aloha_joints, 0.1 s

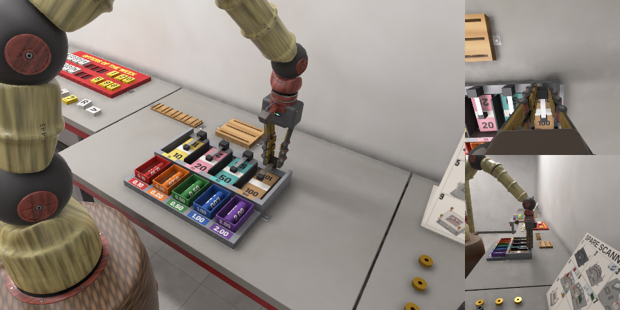R joints -7 13 32 89 0 46 -18, 592 69 64, 0 0 -100, 42 -91 0, 23. Torso joints 191. Base. Camera 93 -507 630, 43 68 -60, 86 -51 4
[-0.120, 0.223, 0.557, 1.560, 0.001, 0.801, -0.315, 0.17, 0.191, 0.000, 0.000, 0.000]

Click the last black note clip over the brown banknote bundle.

[-0.122, 0.225, 0.566, 1.564, 0.001, 0.775, -0.314, 0.10, 0.191, 0.000, 0.000, 0.000]
